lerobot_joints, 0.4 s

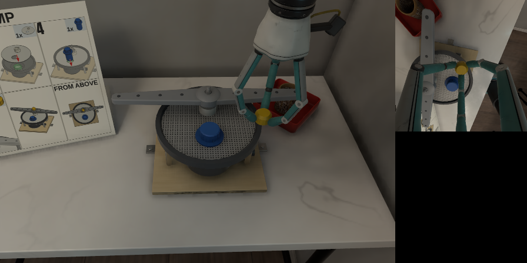R joints 60 74 -84 118 71 -74 -116, 451 -392 166, 0 0 -100, -95 30 0, 23, tips 0 -17 198, 16 10 199, -15 9 199. Torso joints 522. Base. Camera 66 -258 560, 66 -3 -75, -2 -100 1
{"j1.pos": 60.3, "j2.pos": 73.7, "j3.pos": -83.9, "j4.pos": 117.6, "j5.pos": 71.4, "j6.pos": -74.3, "j7.pos": -116.2, "grip.pos": 13, "thumb_x.pos": 0.0, "thumb_y.pos": -17.5, "thumb_z.pos": 198.0, "index_x.pos": 16.2, "index_y.pos": 9.7, "index_z.pos": 198.5, "middle_x.pos": -15.0, "middle_y.pos": 9.2, "middle_z.pos": 198.5, "t1.pos": 521.8, "forward.pos": 0.0, "left.pos": 0.0, "turn_left.pos": 0.0}

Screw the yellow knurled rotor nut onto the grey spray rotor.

{"j1.pos": 66.4, "j2.pos": 60.3, "j3.pos": -83.7, "j4.pos": 110.6, "j5.pos": 73.8, "j6.pos": -81.1, "j7.pos": -150.2, "grip.pos": 5, "thumb_x.pos": 0.0, "thumb_y.pos": 0.1, "thumb_z.pos": 192.5, "index_x.pos": -6.8, "index_y.pos": -3.7, "index_z.pos": 189.6, "middle_x.pos": 7.9, "middle_y.pos": -4.9, "middle_z.pos": 188.5, "t1.pos": 522.1, "forward.pos": 0.0, "left.pos": -0.1, "turn_left.pos": 0.0}
